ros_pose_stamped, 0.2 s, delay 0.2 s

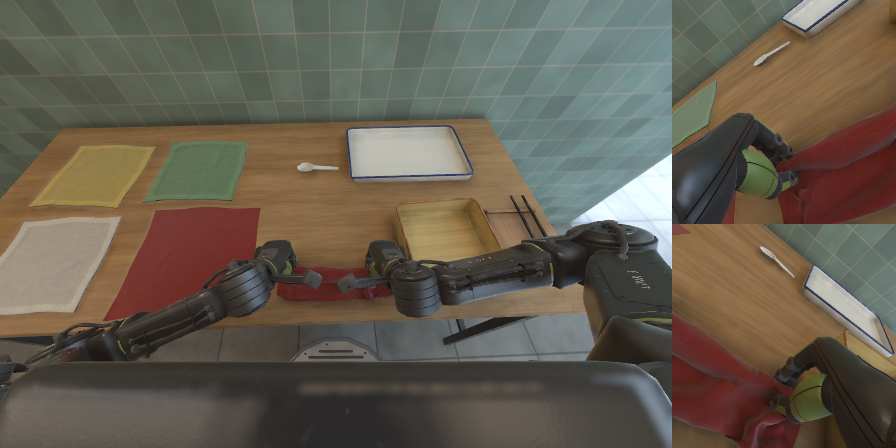R 319 -88 17, 3 8 -100, 100 3 3, 7, tips 16 32 125, 24 54 126, 8 54 126, -10 41 58, -22 41 52. L 321 110 17, 3 -9 -100, -100 -3 -3, 5, tips 15 -32 126, 25 -53 126, 4 -52 126, -10 -41 58, -22 -41 52. Base. Head 0 57. Camera 91 0 577, 54 0 -84, 0 -100 0
right_pose: {position: {x: 0.3188, y: -0.0883, z: 0.0171}, orientation: {x: -0.696, y: -0.717, z: -0.038, w: 0.015}}
right_gripper: {position: 0.0068}
right_thumb: {thumb_x: 0.0156, thumb_y: 0.0320, thumb_z: 0.1254}
right_index: {index_x: 0.0240, index_y: 0.0535, index_z: 0.1263}
right_middle: {middle_x: 0.0076, middle_y: 0.0542, middle_z: 0.1261}
right_ring: {ring_x: -0.0096, ring_y: 0.0409, ring_z: 0.0575}
right_little: {little_x: -0.0216, little_y: 0.0414, little_z: 0.0519}
left_pose: {position: {x: 0.3205, y: 0.1100, z: 0.0169}, orientation: {x: 0.717, y: -0.696, z: 0.044, w: 0.023}}
left_gripper: {position: 0.0054}
left_thumb: {thumb_x: 0.0148, thumb_y: -0.0319, thumb_z: 0.1255}
left_index: {index_x: 0.0253, index_y: -0.0529, index_z: 0.1264}
left_middle: {middle_x: 0.0039, middle_y: -0.0518, middle_z: 0.1259}
left_ring: {ring_x: -0.0095, ring_y: -0.0406, ring_z: 0.0576}
left_little: {little_x: -0.0216, little_y: -0.0412, little_z: 0.0519}
base: {forward: 0.0000, left: 0.0000, turn_left: 0.000}
head: {pan: -0.002, tilt: 0.999}

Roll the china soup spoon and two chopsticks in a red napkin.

right_pose: {position: {x: 0.3227, y: -0.0883, z: 0.0270}, orientation: {x: -0.695, y: -0.717, z: -0.039, w: 0.015}}
right_gripper: {position: 0.0000}
right_thumb: {thumb_x: 0.0176, thumb_y: 0.0605, thumb_z: 0.1145}
right_index: {index_x: 0.0208, index_y: 0.0398, index_z: 0.1207}
right_middle: {middle_x: 0.0052, middle_y: 0.0417, middle_z: 0.1196}
right_ring: {ring_x: -0.0106, ring_y: 0.0423, ring_z: 0.0560}
right_little: {little_x: -0.0213, little_y: 0.0416, little_z: 0.0514}
left_pose: {position: {x: 0.3248, y: 0.1103, z: 0.0262}, orientation: {x: 0.716, y: -0.696, z: 0.044, w: 0.023}}
left_gripper: {position: 0.0000}
left_thumb: {thumb_x: 0.0166, thumb_y: -0.0530, thumb_z: 0.1189}
left_index: {index_x: 0.0215, index_y: -0.0421, index_z: 0.1225}
left_middle: {middle_x: 0.0058, middle_y: -0.0433, middle_z: 0.1217}
left_ring: {ring_x: -0.0105, ring_y: -0.0413, ring_z: 0.0569}
left_little: {little_x: -0.0214, little_y: -0.0416, little_z: 0.0513}
